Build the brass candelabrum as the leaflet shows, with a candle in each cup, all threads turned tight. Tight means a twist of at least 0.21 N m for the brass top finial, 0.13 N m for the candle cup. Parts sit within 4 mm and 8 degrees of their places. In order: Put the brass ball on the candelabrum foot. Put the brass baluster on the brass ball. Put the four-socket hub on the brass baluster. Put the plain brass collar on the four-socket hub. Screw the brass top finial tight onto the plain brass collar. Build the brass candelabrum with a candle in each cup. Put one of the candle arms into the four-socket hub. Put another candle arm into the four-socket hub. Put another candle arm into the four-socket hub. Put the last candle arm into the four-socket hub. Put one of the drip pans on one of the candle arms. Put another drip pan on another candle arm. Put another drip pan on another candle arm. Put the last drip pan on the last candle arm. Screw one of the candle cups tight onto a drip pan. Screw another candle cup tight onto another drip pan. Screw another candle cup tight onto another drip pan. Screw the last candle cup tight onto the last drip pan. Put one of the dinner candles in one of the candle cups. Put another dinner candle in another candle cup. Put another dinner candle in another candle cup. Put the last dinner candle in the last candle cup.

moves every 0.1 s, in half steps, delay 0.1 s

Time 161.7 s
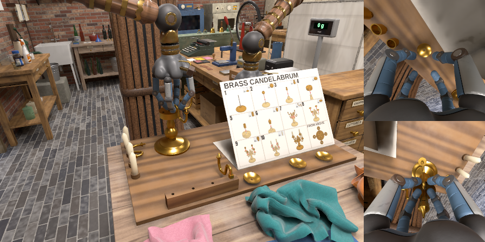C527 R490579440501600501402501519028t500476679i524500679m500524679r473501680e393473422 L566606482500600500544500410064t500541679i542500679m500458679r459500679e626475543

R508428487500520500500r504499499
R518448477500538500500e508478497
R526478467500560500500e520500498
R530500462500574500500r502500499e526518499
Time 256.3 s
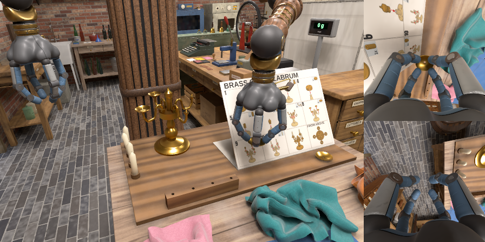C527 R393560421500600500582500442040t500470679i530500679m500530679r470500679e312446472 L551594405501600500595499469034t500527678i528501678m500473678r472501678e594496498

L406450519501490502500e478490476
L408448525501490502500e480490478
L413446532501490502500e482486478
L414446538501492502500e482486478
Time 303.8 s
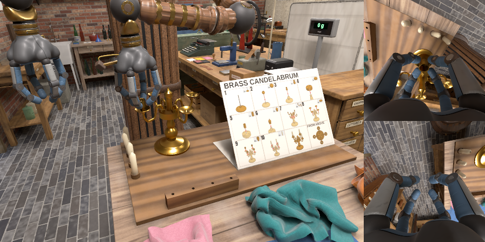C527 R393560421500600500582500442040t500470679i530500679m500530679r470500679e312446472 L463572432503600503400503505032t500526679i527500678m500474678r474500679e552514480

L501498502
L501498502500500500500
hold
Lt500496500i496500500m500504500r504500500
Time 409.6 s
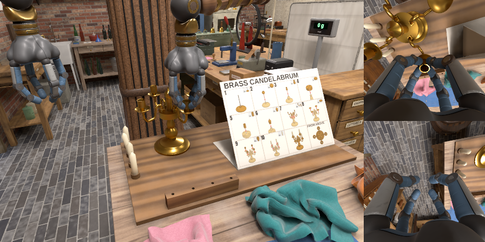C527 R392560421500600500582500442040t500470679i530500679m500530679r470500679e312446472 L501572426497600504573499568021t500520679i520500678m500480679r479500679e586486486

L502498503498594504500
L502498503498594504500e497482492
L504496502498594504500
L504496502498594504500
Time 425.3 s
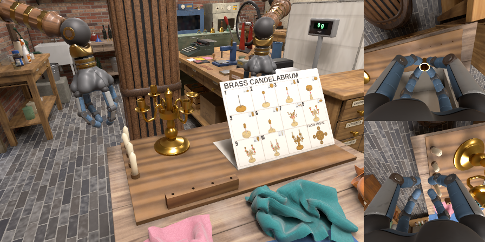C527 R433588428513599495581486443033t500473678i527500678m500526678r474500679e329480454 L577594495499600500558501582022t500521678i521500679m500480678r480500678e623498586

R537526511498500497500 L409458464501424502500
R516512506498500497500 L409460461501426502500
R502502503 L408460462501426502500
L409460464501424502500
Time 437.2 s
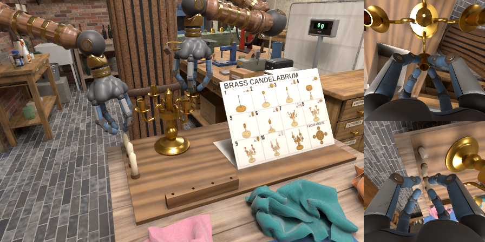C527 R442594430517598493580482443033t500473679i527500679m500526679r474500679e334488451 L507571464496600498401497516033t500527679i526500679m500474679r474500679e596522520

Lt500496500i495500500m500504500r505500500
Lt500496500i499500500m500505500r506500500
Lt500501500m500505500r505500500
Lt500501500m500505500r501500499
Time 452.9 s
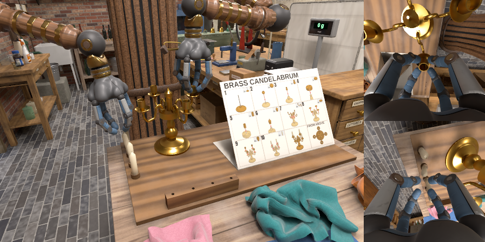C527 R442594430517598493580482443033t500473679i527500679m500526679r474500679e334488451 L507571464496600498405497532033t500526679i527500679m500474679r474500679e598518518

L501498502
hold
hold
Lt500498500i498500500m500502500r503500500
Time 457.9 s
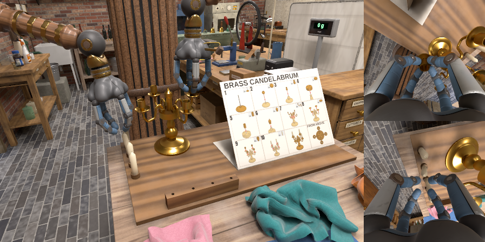C527 R442594430517598493580482443033t500473679i527500679m500526679r474500679e334488451 L507572464497600498518498402028t500524678i523497678m496477678r477504679e599455493

L502500503501482502500m500499500r499500500
L502500503500490500500i502501501m501499501r498499501
Li502502501m502498501r498498500
Lt500501500m503498501r499497500
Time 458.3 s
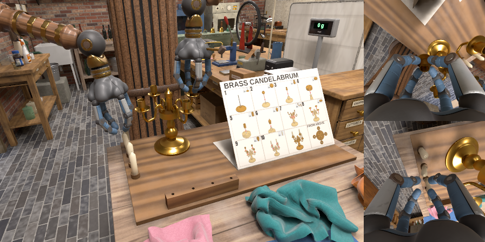C527 R442594430517598493580482443033t500473679i527500679m500526679r474500679e334488451 L507571464496600498529499404031t500525679i525498678m497475678r474503679e600457494

hold
Lt500497500i497501500m502503500r504498500
Lt500495500i495501500m501505500r505499500
Lr505499500
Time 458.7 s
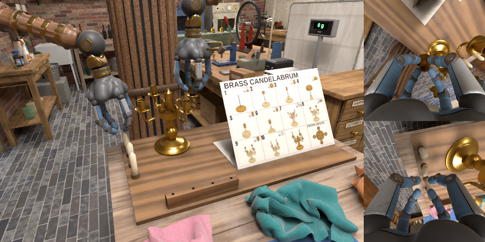C527 R442594430517598493580482443033t500473679i527500679m500526679r474500679e334488451 L507571464496600498529499404030t500524679i525499679m500475679r475500679e600457494

Lt500495500i495500500m500505500r506500500
Lt500499500i495500500m500501500r501500500
Li499500500m500502499r503500499
Lt500491495i487500493m500515492r515500492
Lt500483490i477500485m500525485r526500484
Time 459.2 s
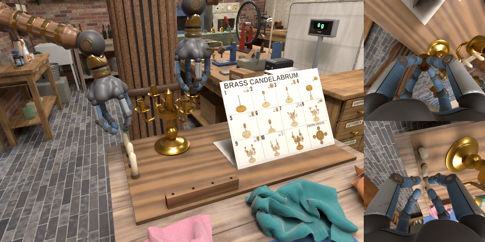C527 R442594430517598493580482443033t500473679i527500679m500526679r474500679e334488451 L507571464496600498529499404025t500521679i521500680m500477680r477500680e600456494

Lt500484491i478500486m500524486r525499485
Lr524499486
hold
Lm500522487
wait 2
L502498503500506500500
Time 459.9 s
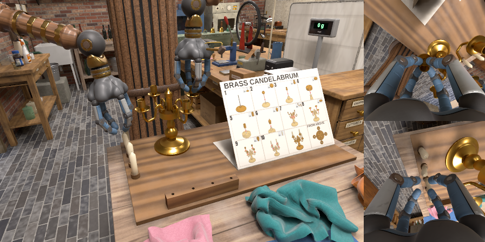C527 R442594430517598493580482443033t500473679i527500679m500526679r474500679e334488451 L507572464496600498529499404021t500520678i519500678m500479679r479500679e600457494

L502498503497524500500
L502498503497542500500e490482492
L501498504499548498500t500483490i477501486m501525485r527498484
L501498504499546498500t500481489i475503484m503528483r530496481
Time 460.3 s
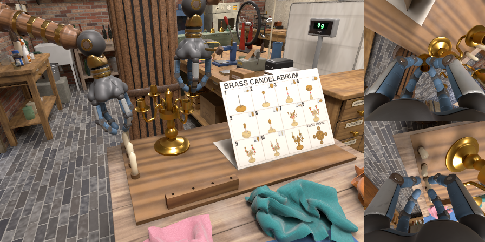C527 R442594430517598493580482443033t500473679i527500679m500526679r474500679e334488451 L507571464496600497508498400021t500520678i518498678m497479679r478503679e599454493

L501500504500528500500t500479487i473505482m505531480r534494478
L501500504500510500500m507531480
Li474508483m508531480r533491479
Lr533490478
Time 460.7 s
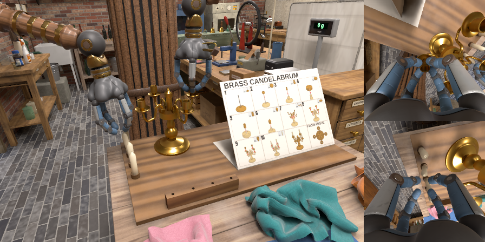C527 R442594430517598493580482443033t500473679i527500679m500526679r474500679e334488451 L507571464496600497491497400021t500519678i517496677m495479678r478505679e598452493

hold
Lt499480488i474510483m509531480r533489478
hold
Lt499480488i474511483m510531480r533488478
hold
Lt499479488i474511483r533487478
Lt499479488i474511483r534486478
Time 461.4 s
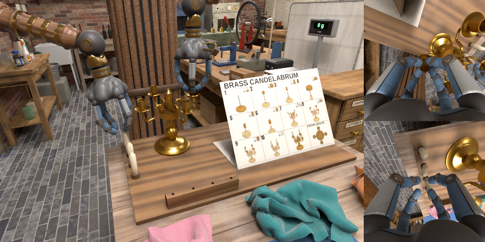C527 R442594430517598493580482443033t500473679i527500679m500526679r474500679e334488451 L507571464496600497492497400021t500520678i518497677m497479678r478504679e598452493

Lt499480488i474511483
Lt499480487m504530480r534486477
Lt499480487i474512482r534486477
Lt499480488i474512483
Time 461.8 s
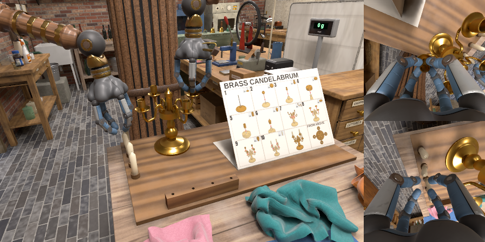C527 R442594430517598493580482443033t500473679i527500679m500526679r474500679e334488451 L507571464496600497492497400020t500519678i518498677m501480678r478503679e598452493

Lt499480488r534485477
R503512508 Lt499480488i476505484m502531480
R504534517 Lt498480488i476501485
R506550523 Lt498480488i476500485r534487477
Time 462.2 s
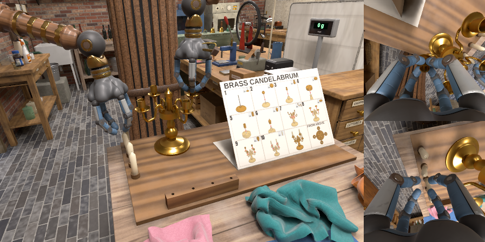C527 R442596430517598493580482443033t500473679i527500679m500526679r474500679e334489451 L507571464496600497492497400020t500519678i517506677m502479678r478502679e598452493

R507554520 Lt498481488i477499485m500531480
R508548514 Lt498481488
R507544507 Lt498481489
R507536503e518520495 Lt498481489i477499486
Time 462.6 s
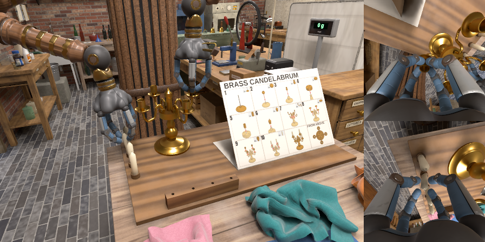C527 R443607434517598493580482443033t500473679i527500679m500526679r474500679e336497453 L507572464496600498492497400020t500518677i517505677m501479679r478502679e598452493

R506528501 Lt498482489m500532480
R506516501 Lt498482489i477498486r535488476
Lt498482489m499532479
Lt498482489
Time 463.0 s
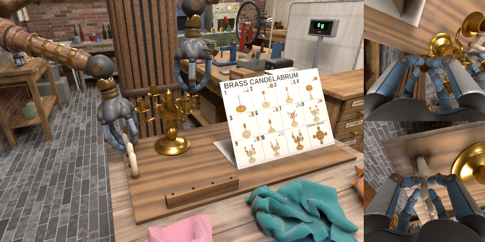C527 R444614434517598493580482443033t500473679i527500679m500526679r474500679e339501453 L507572464496600498492497400020t500518677i517504677m501478679r478501679e598452492

Lt498483489i478498486
Ri499500500 Lt498484490i479497487m499531480r534491477
Rt500504500i495500500m500496500r505500500 Lt499492496i489499495m500516492r517496491
Lt500501500i500501500m500501500r501500500
Rt500504500i495500500m500495500 Li501500500m500499500r499500500
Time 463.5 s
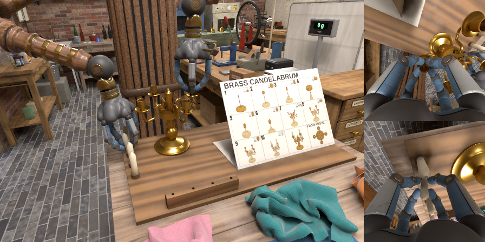C527 R444614434517598493580482443030t500475679i525500679m500525679r475500679e339501453 L507572464496600498491497400021t500518678i517504677m500478679r477502680e598452492

Rt500504500i494500500m500495500r505500500 Lt500501500i502500500m501499500r499499500
Rt500504500i494500500m500495500r505500500 Lt500501499i502500499m501498499r499499499
Rt500504500i494500499m500495500r505500500 Lt500503499i503500499m501497499r498498499
Rt500504500i494500499m500495500r505500500 Lt500504499m500497499r497498499
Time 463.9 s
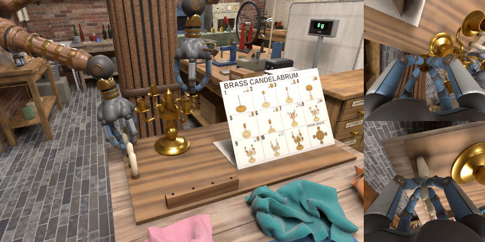C527 R444614434517598493580482443020t500480679i519500679m500520679r481500679e339501453 L507572464496600498491497400026t500521678i519504677m501475679r475503680e598452492

Rt500502500i499500499m500495500r501500499 Lt500502500m500498500
Rt500502499i495500498m500496498r505500498
Rt500506496i489500494m500491494r511500494 Lt500501501i503498501r500499500
Rt500510494i484500491m500486491r516500491 Lt500502501i504497502m499500500
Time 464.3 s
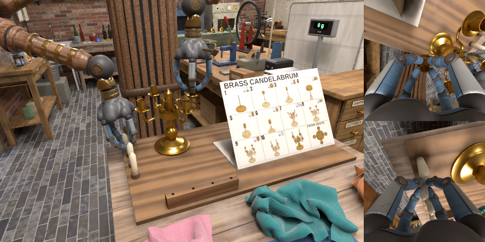C527 R444614434517598493580482443016t500481679i518500679m500517680r482500679e339501453 L507572464496600498491497400031t500523677i521504677m501473679r472501679e598452492

Ri484500491 Li504497502r501500500
Lt500502501m499501500r501500500
Li502499501
hold
L500498503
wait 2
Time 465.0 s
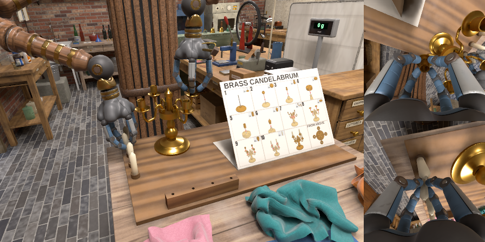C527 R444614434517598493580482443015t500482678i517500679m500517678r483500679e339501453 L507571464496600498491497400033t500526679i526500679m500474679r473500679e598452492

L502498503
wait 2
R500494503 L501494504t500501500m500499500
R498468504 L503464505t500504500i504500500m500496500r497500500
R493438505 L509436506500496500500e509452516
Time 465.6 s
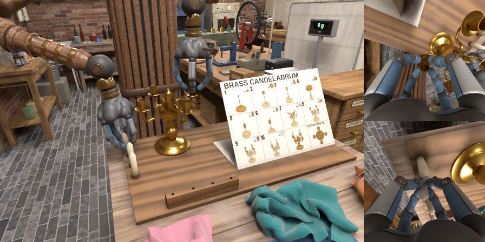C527 R444613434517598493580482443015t500482678i517500679m500517678r483500679e339501453 L507570464496600498491497400033t500526679i526500679m500474679r473500679e598452493

R486414508501500502500 L529436514501476502500m500497500e524448534
R475404513501500504500 L554454521503452500500
R473398514502500506500 L574478526503434500500
R475396517503500508500e483422490 L584496529503424500500
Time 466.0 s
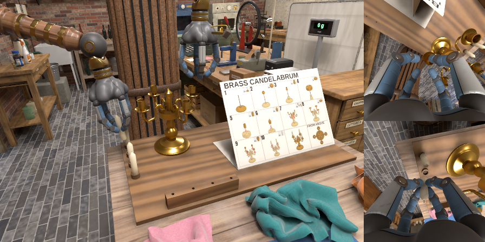C527 R440594435515599493580483443015t500482678i517500679m500517678r483500679e333490452 L515558467497600498516498401040t500530679i530500679m500470679r470500679e604442500

R488394518503496508500e493418483 L587502530503422500500
R505392521503490508500e509420474 L587504527503422500500
R520394522502486506500e526426467 L586504528504422499500
R534398525500484507500e542432459 L584502529504422499500
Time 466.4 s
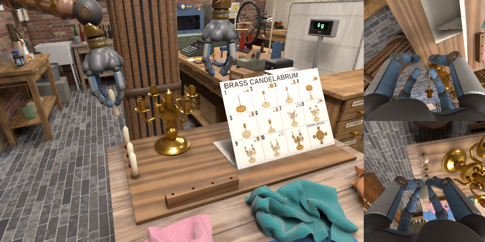C527 R438570439510599495584488446015t500482678i517500679m500517678r483500679e331473450 L535559472497600498569500428040t500530679i530500679m500470679r470500679e616442518

R551406528500482507500e559440449 L584500529502422499500
R567416529502480506500e576448442 L586502528502422499500
R582434530502480506500 L587502530503420498500
R597454530499482506500 L586502528503420498500e522498577
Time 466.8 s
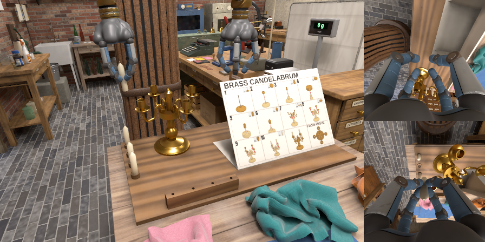C527 R450551444506600496591492458015t500482678i517500679m500517678r483500679e342459440 L553559478498600499598502480040t500530679i530500679m500470679r470500679e625442538

R604478530499482506500i485499492e631494435 L583504527502424499500e517500576
R607490527502482506500e636500444 L579500525500428497500e512500570
R606498529502484506500e637506455 L558500520500444497500e510502552
R604502530501484504500e635512466 L536500514502464499500
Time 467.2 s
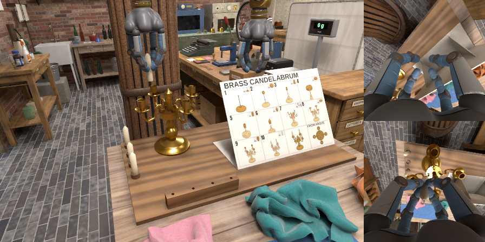C527 R473547450502600497596498471015t500482678i517500679m500517678r483500679e369456427 L571560484500600500593501536040t500530679i530500679m500470679r470500679e629442555

R602506531500484503500e632514476 L515498507502484499500
R602508531501484502500e629514485
R599512533501484502500e625514493
R592512533500486503500e616518502
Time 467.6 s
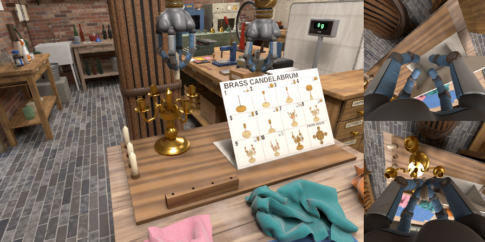C527 R496548457498600497598501483015t500482678i517500679m500517678r483500679e399458421 L575560485500600500589500546040t500530679i530500679m500470679r470500679e629442560

R569508525500488503500e589512506
R541504517500492500500e549508504
R516502509e522508504
Re503504500
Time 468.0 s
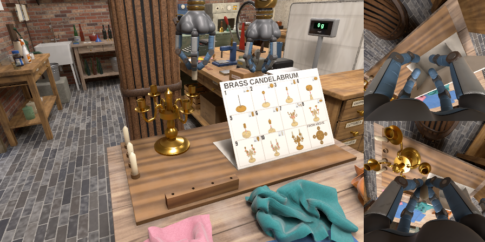C527 R510550462496600497599504490015t500482678i517500679m500517678r483500679e419460421 L575560485500600500589500546040t500530679i530500679m500470679r470500679e629442560

L496498501
hold
hold
hold
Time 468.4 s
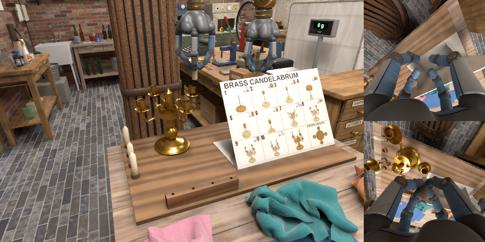C527 R510550461497600497599503490015t500482678i517500679m500517678r483500679e419460421 L575560485500600500589500546040t500530679i530500679m500470679r470500679e629442559

hold
hold
hold
hold
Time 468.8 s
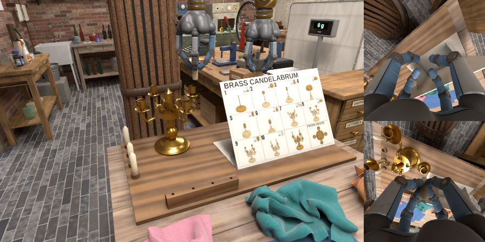C527 R510550462497600497599503490015t500482678i517500679m500517678r483500679e419460421 L575560485500600500589500546040t500530679i530500679m500470679r470500679e629442560

hold
L496498501
R494498502 L493498500
hold
Ri485498492m501487493
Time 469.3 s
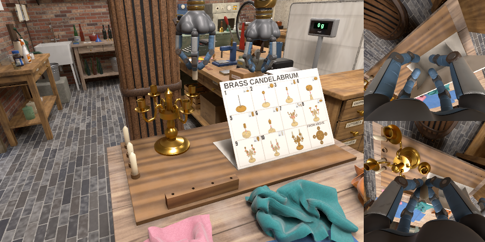C527 R510550461497600497599503490015t500482678i517500679m500517678r483500679e419460421 L574560484500600500589500546040t500530679i530500679m500470679r470500679e629442559

hold
hold
R489514512501500502500
R482530520
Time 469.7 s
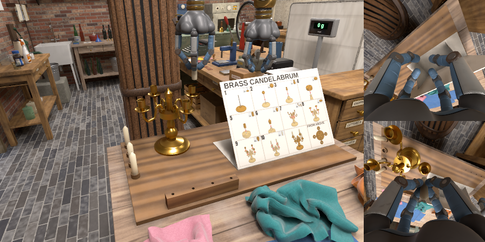C527 R510550461497600497599503490015t500482678i517500679m500517678r483500679e418460421 L574560484500600500589500546040t500530679i530500679m500470679r470500679e629442559

R484530516
R491522509
R495516503
R497510502
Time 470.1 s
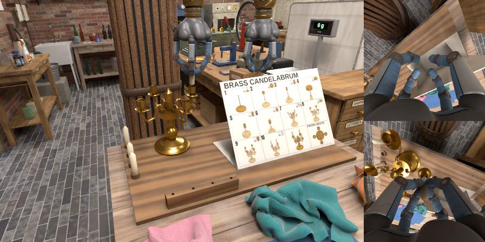C527 R507556464496600498599504490015t500482678i517500679m500517678r483500679e418465422 L574560484500600500589500546040t500530679i530500679m500470679r470500679e629442559

R498506501
R497506502
R497504502
hold
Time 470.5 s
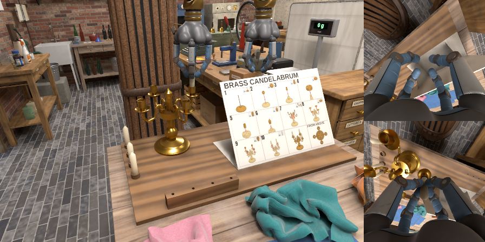C527 R507559464496600498599504490015t500482678i517500679m500517678r483500679e418466422 L574560484500600500589500546040t500530679i530500679m500470679r470500679e629442559

hold
R496508501e506496501
R496518501e506502501
R496522501e507512503
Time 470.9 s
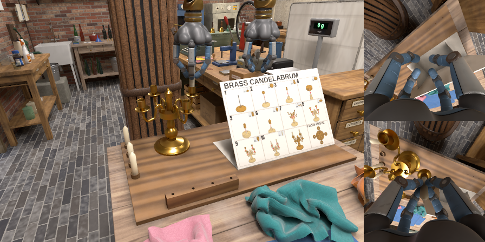C527 R507560464496600498599504490015t500482678i517500679m500517678r483500679e419466422 L574560484500600500589500546040t500530679i530500679m500470679r470500679e629442559

R496518501e501516502
R497508500500500500500e504512502
R497502502
hold
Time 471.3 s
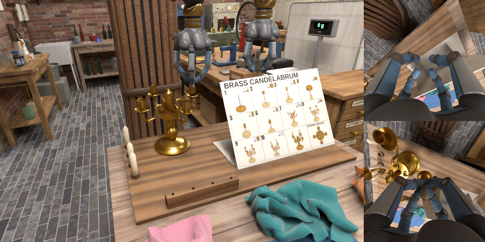C527 R507564464496600498599504490015t500482678i517500679m500517678r483500679e419468422 L574560484500600500589500546040t500530679i530500679m500470679r470500679e629442559

hold
Rt500507496i488499494m500490495r511499494
Rt500502499i496500498m500497498r504500498
Rt500499500i501500500m500501500r499500500
Rt500499500i501500500m500501500r499500500
Rt500498500i502500500m500502500r498500500
Rt500498500i502500500m500502500r498500500
Rt500494500i507500500m500507500r493500500
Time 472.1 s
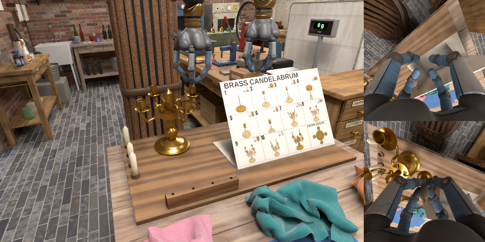C527 R507564464496600498599504490019t500480678i519500679m500519679r481500679e419468422 L574560484500600500589500546040t500530679i530500679m500470679r470500679e629442559

Rt500494500i508500500m500507500r493500500
Ri506500500m500506500
hold
hold
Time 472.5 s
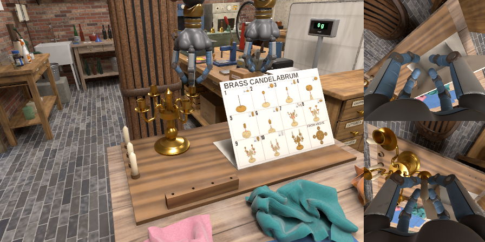C527 R507564464496600498599504490032t500474678i526500679m500525678r474500679e419468422 L574560484500600500589500546040t500530679i530500679m500470679r470500679e629442559

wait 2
R497496500
R498492501
R500464503
R500432503
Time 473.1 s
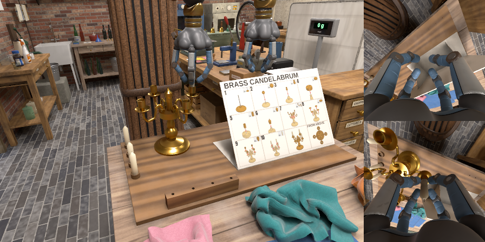C527 R507562464496600498599504490033t500474678i527500679m500526679r473500679e419468422 L574560484500600500589500546040t500530679i530500679m500470679r470500679e629442559

R500410503e502446499
R496404501e494442499 Le499502496
R472428478e461458496
R445464453503502498500e418482494
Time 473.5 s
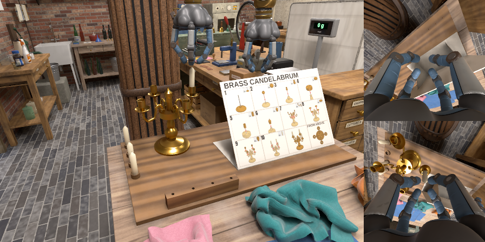C527 R507543464496600498599504490033t500474678i527500679m500526679r473500679e418457421 L574560485500600500589500546040t500530679i530500679m500470679r470500679e629442559

R429496433504504495500e398500498
R421518429502504496500e391512501
R419524430502504496500e396518509
R422524430502504496500e399518512
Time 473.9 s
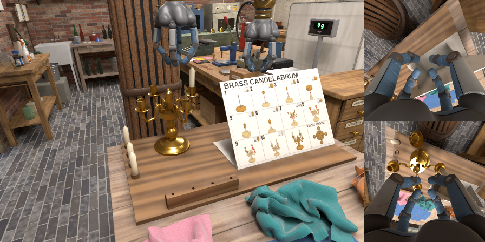C527 R492543449499600500599501488033t500474678i527500679m500526679r473500679e397456421 L574560484500600500589500546040t500530679i530500679m500470679r470500679e629442559

R423526432502504496500e402520517
R425524431502504496500e406512522
R422528430502504496500e411514526
R422524430502504496500
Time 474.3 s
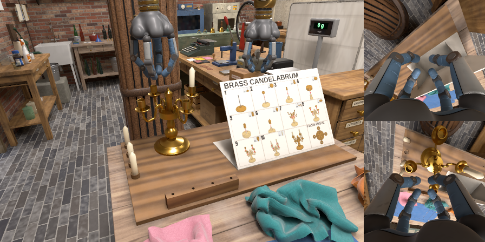C527 R476549434502600502599498485033t500474678i527500679m500526679r473500679e374459425 L574560485500600500589500546040t500530679i530500679m500470679r470500679e629442559

R423530432502504496500
R425540435502504496500
R433556442502506496500e448532527
R444572451502506496500e466542521
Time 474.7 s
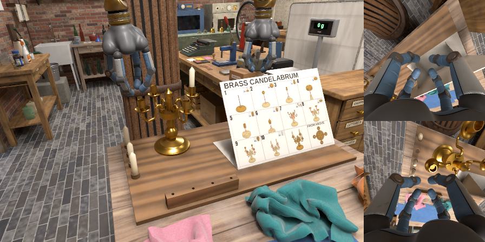C527 R459558419506600505598495482033t500474678i527500679m500526679r473500679e356464432 L574560484500600500589500546040t500530679i530500679m500470679r470500679e629442559

R461586466502504496500e480556517
R475596478502504496500e494562512
R486598490502504496500e504564509
R494594499502504496500e510562508
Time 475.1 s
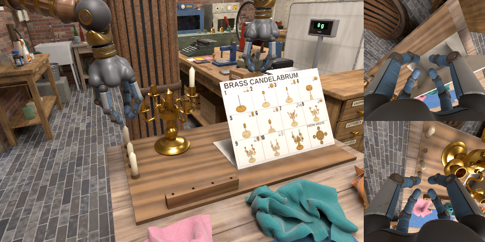C527 R452577412509599508597493478033t500474678i527500679m500526679r473500679e350475436 L574560484500600500589500546040t500530679i530500679m500470679r470500679e629442559

R500572503e511546505
R500544503499502498500e510532503
R500520503e506516501
R500504503e506506498
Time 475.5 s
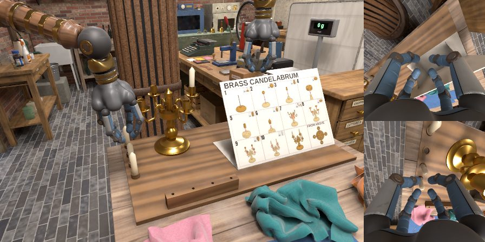C527 R451592411511599509597491476033t500474678i527500679m500526679r473500679e351485438 L574560484500600500589500546040t500530679i530500679m500470679r470500679e629442559

Re503500498
hold
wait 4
R500498503
R502498503
